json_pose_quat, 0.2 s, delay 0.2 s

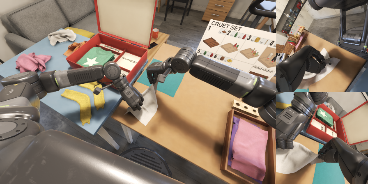R 465 93 121, 0 0 -100, 38 92 0, 0, tips 14 42 125, 22 52 126, 3 50 127, -13 47 122, -28 49 109. L 330 151 52, 14 -10 -98, 51 86 -2, 0, tips 16 -42 122, 21 -56 125, 4 -58 125, -13 -53 122, -28 -56 109. Base. Head 20 54. Camera 81 27 608, 51 20 -84, 34 -94 -1
{"right": {"position": [0.465, 0.093, 0.121], "rotation": [0.000, -0.195, -0.981, 0.001], "gripper": 0.000, "thumb": [0.014, 0.042, 0.125], "index": [0.022, 0.052, 0.126], "middle": [0.003, 0.050, 0.127], "ring": [-0.013, 0.047, 0.122], "little": [-0.028, 0.049, 0.109]}, "left": {"position": [0.330, 0.151, 0.052], "rotation": [0.082, 0.263, 0.961, -0.030], "gripper": 0.000, "thumb": [0.016, -0.042, 0.122], "index": [0.021, -0.056, 0.125], "middle": [0.004, -0.058, 0.125], "ring": [-0.013, -0.053, 0.122], "little": [-0.028, -0.056, 0.109]}, "base": [0.000, 0.000, 0.000], "head": [0.351, 0.948]}

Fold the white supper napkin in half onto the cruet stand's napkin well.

{"right": {"position": [0.470, 0.105, 0.137], "rotation": [0.000, -0.144, -0.990, -0.003], "thumb": [0.018, 0.065, 0.116], "index": [0.020, 0.039, 0.121], "middle": [0.005, 0.041, 0.123], "little": [-0.027, 0.049, 0.109]}, "left": {"position": [0.322, 0.148, 0.091], "rotation": [0.065, 0.214, 0.974, -0.024], "thumb": [0.016, -0.044, 0.122], "index": [0.021, -0.053, 0.123], "middle": [0.004, -0.057, 0.124], "ring": [-0.013, -0.054, 0.122]}, "head": [0.348, 0.948]}
